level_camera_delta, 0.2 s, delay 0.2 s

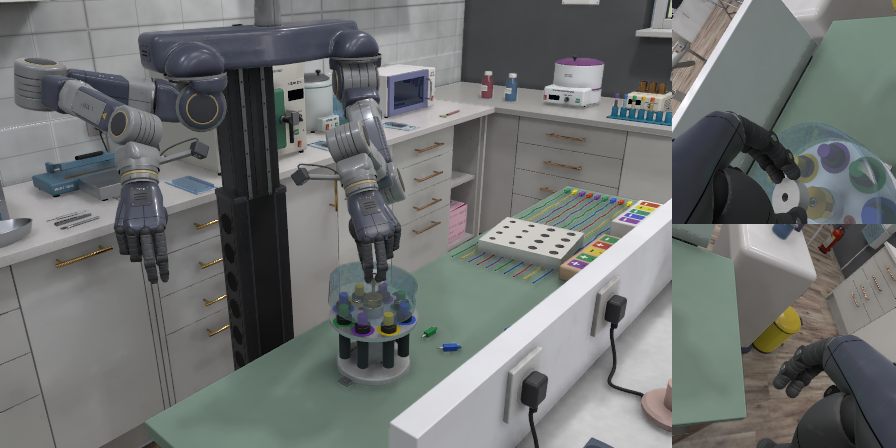R -302 431 894, 0 100 0, 23 0 -97, 45, tips 15 17 124, 24 77 125, 7 77 126, -10 40 66, -21 39 60. L 49 479 956, 8 100 3, -28 0 96, 24, tips 14 -24 124, 24 -60 125, 6 -66 125, -10 -43 56, -22 -42 51. Base. Camera 677, -1 38 93, 100 2 0

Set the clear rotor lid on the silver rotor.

R500500500500500500501t500500500m500500500r500500500l500500500 L500510500500500500485t499485496i500501499m499514494r500500500l501501501 B500500500
